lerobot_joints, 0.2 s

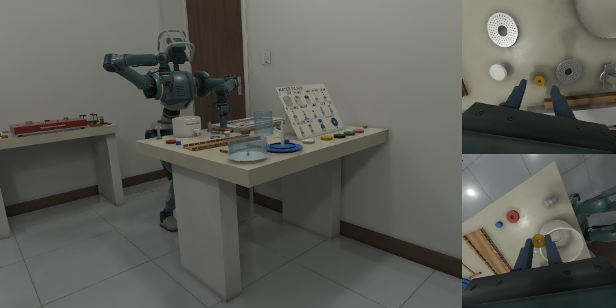R joints -5 118 22 121 -58 89 -28, 329 -330 983, 0 1 -100, -91 42 0, 24. L joints 91 -4 -99 61 95 -82 126, 504 -69 791, 0 0 -100, -87 49 0, 49. Torso joints 263. Base. Camera 1826 -1471 1055, -66 72 -22, 75 66 -6
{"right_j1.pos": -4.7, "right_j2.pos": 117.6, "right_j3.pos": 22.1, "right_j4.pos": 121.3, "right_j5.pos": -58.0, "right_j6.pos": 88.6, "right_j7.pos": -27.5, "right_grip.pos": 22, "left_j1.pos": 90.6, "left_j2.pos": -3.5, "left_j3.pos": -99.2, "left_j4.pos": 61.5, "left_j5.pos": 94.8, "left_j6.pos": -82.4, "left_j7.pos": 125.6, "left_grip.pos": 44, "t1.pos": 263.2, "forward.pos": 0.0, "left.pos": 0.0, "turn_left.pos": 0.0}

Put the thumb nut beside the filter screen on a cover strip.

{"right_j1.pos": -4.8, "right_j2.pos": 117.6, "right_j3.pos": 22.2, "right_j4.pos": 121.3, "right_j5.pos": -57.9, "right_j6.pos": 88.6, "right_j7.pos": -27.5, "right_grip.pos": 0, "left_j1.pos": 90.1, "left_j2.pos": -3.6, "left_j3.pos": -99.4, "left_j4.pos": 61.3, "left_j5.pos": 94.5, "left_j6.pos": -82.0, "left_j7.pos": 125.0, "left_grip.pos": 36, "t1.pos": 263.2, "forward.pos": 0.0, "left.pos": 0.0, "turn_left.pos": 0.0}
